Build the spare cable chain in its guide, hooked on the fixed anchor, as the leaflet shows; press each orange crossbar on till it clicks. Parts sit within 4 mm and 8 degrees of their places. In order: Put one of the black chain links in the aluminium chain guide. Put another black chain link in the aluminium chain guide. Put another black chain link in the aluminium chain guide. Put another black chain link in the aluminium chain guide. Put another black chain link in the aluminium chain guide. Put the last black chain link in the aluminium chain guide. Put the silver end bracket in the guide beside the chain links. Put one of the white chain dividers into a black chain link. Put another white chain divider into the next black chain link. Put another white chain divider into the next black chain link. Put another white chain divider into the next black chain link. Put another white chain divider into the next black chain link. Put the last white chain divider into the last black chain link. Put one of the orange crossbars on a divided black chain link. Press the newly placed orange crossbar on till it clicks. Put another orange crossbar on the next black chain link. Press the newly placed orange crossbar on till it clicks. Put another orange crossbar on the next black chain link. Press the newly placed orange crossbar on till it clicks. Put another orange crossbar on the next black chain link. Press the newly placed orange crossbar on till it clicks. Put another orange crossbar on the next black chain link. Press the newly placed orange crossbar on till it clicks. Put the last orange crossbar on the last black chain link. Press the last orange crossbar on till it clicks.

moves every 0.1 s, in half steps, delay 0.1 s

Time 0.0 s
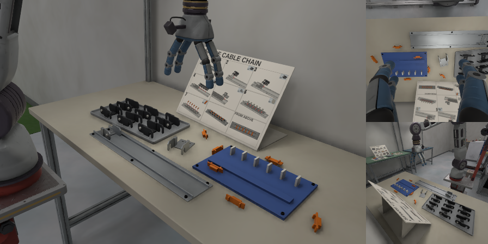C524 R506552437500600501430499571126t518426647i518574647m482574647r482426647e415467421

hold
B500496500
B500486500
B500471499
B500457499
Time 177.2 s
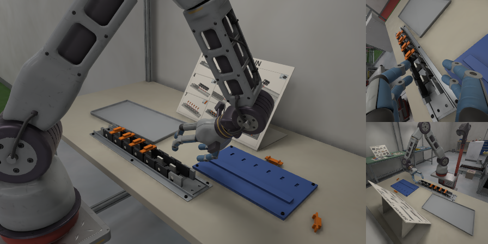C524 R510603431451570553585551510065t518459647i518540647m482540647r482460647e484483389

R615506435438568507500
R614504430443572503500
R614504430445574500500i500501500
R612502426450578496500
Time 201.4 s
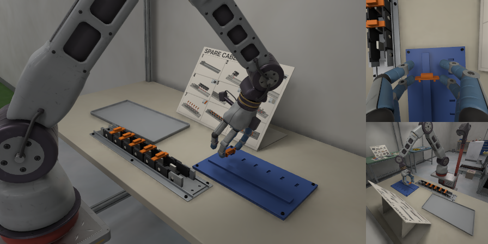C524 R530604439471592526573503568051t518467647i518534646m482534647r482465647e481483400

R388494467548504558500m500497500
R390496467548502558500m500496500
R396500466546502556500
R413510473538502546500r500504499
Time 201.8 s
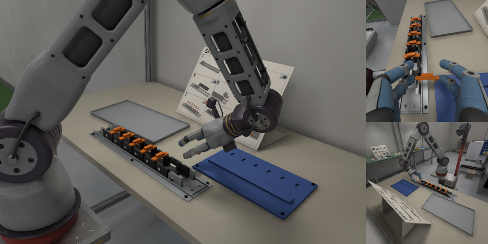C524 R507602433441561554572509569051t518467647i518534646m482534647r482465647e487486391

R436518480527502534500
R463522490515500520500r500505499
R484522496
Rm500495499
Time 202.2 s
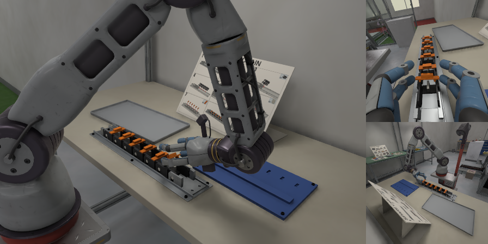C524 R495605430432537563571512569051t518467647i518534646m482534647r482466647e497494386

hold
hold
R500504498500500502500r500505499
R502506498498502502500
R502508498m500495499
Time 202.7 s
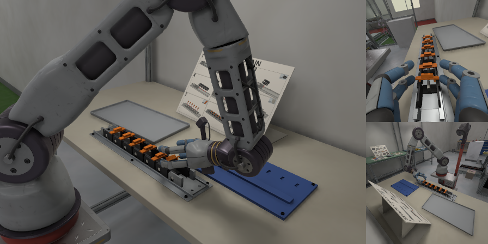C524 R495606430432537563571512570051t518467647i518534646m482534647r482466647e499496386

R501508496
R503508496
R503506496r500506499
R504502501m500494499
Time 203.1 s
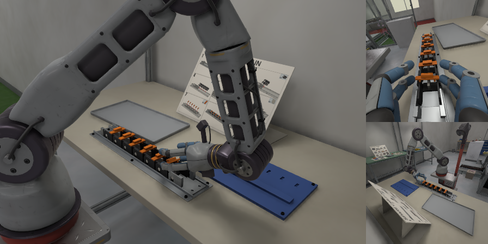C524 R495608429432537563571513569051t518467647i518534646m482534647r482466647e500497386

R504502501502500498500
R502504498509500491500
R499508494517500484500
R497510493514500486500
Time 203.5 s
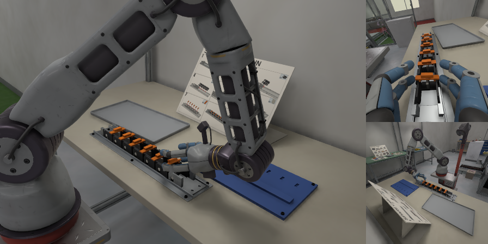C524 R496608429433537564571510569051t518467647i518534646m482534646r482466647e501497385

R499510496
Rr500507499
hold
hold
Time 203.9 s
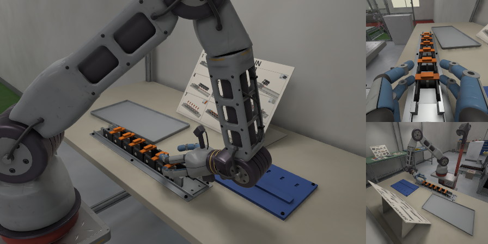C524 R496610428435537566572501570051t518467647i518534646m482534646r482466646e501498384

Rt500496500i500503500m500498499r500503499
Rt500493500i500507500m500502500r500498500
Rt500493500m500503500r500497500
Rm500504500r500496500
Rm500504500r500495500
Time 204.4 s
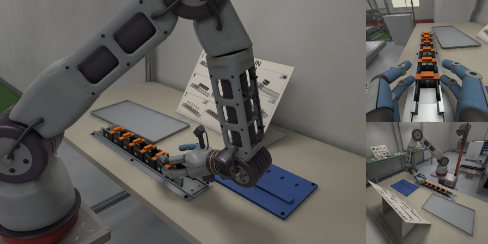C524 R496610428435537566572501570063t518460647i518539646m482536646r482464646e501498384

Rm500504500
R500492500
R500478500
R500472500t500504500i500496500m500496500r500504500
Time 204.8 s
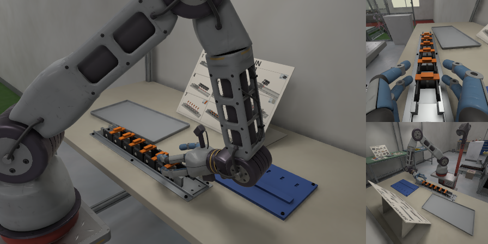C524 R496609428435537566572501570065t518459647i518540646m482540646r482460646e501498384

R500476500t500507500i500493500m500492500r500508500
R500484500t500510500i500490500m500489500r500511500
Rt500511500i500489500m500488500r500512500
Rt500501500i500498500m500499500r500501500
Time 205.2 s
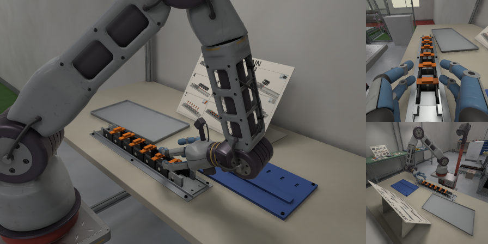C524 R496604428435537566572501570050t518467647i518533646m482532646r482468646e498494384

Rt500509498i500487497m500488497r500512497
Rt500502500i500499500m500499500r500501500
Rt500505500i500496500m500496500r500504500
Rt500506499i500492499m500492499r500508499
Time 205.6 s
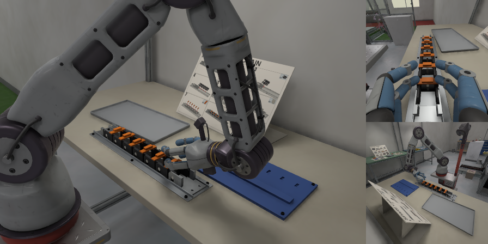C524 R496604428435537566572501570035t518474646i518525646m482525645r482475645e498494384

Rt500517495i500476492m500476492r500524492
Rt500500501i500500501m500500501r500499501
R500504500t500495502
R500510500502500498500
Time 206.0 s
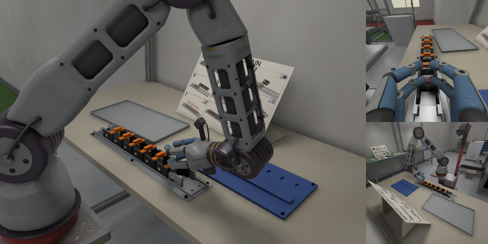C524 R496605428435537566572501570017t518482645i518515644m482514644r482486644e498494384

R500516500
R500516500
R500516500
R500514500m500501500
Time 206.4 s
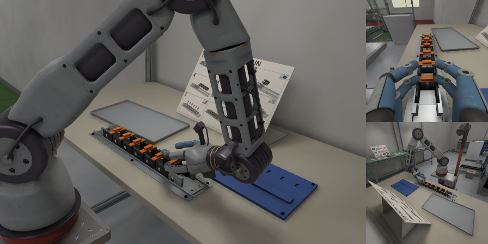C524 R496607428435537567572500570032t518476647i518524647m482524647r482476647e499496384

R500516500
Rm500501500
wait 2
R502506500r500498501
R502494500m500501501
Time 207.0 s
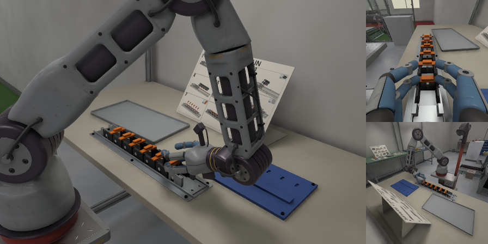C524 R496607428435536567572500570032t518476647i518524647m482524646r482476646e500497384

R500474500497500495500
R498450500495500493500t500498500i500502500m500502500r500498500
R498434502488500488500t500495500i500505500m500504500r500496500
R500426502480500483500t500492500i500508500m500507500r500493500
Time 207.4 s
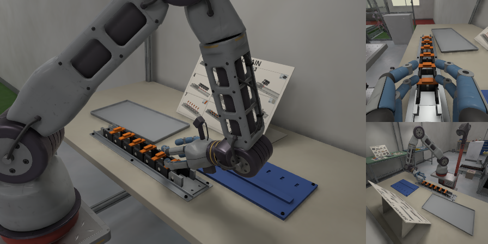C524 R496602428436539566572499570033t518475647i518524647m482525647r482475647e495492384

R498420502475500476500t500490500i500511500m500510500r500490500
R498420502472500473500t500489500i500512500m500512500r500489500
R498422502472500471500t500489500i500512500m500512500r500488500
R500430502474500474500t500488500i500512500m500512500r500488500
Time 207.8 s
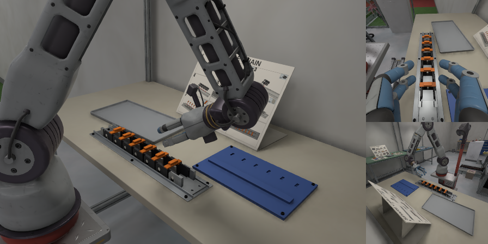C524 R496587428444559558572500570054t518465647i518535647m482535647r482465647e472475384

R498444502481500481500t500488500i500512500m500512500r500488500
R500464502488500488500t500489500i500512500m500512500r500488500
R500484500493500493500t500489500i500512500m500512500r500488500
Rt500489500i500512500m500512500r500488500
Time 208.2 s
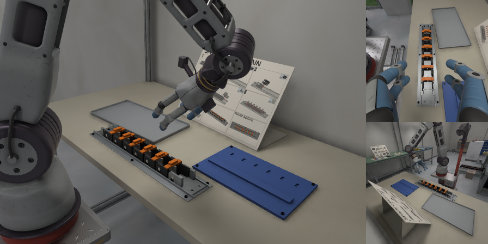C524 R496575428454575548572499570083t518450647i518549647m482549647r482451647e453468384

R500500500500500500500t500488499i500512499m500512499r500488499
Rt500489499i500512499m500512499r500488499
Rt500491500i500512499m500512499r500488499
Rt500490500i500511500m500511500r500489500
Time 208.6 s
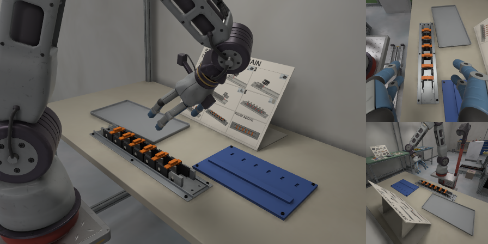C524 R496575428455576547572499570111t518436646i518563647m482563647r482437647e451467384

hold
hold
hold
hold
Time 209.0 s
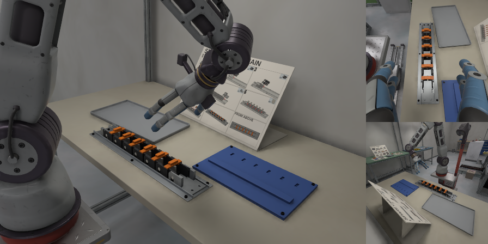C524 R496575428455576547572499570126t518426646i518575646m482574646r482426647e451467384

hold
hold
hold
hold
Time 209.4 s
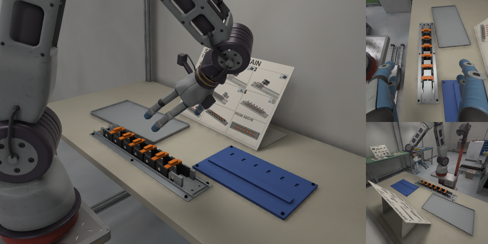C524 R496575428455576547572499570126t518426646i518574647m482574647r482426647e451467384

hold
hold
hold
hold
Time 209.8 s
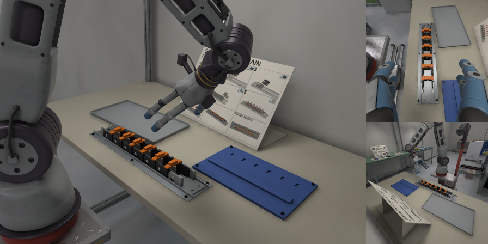C524 R496575428455576547572499570126t518426646i518574647m482574647r482426647e451467384

done
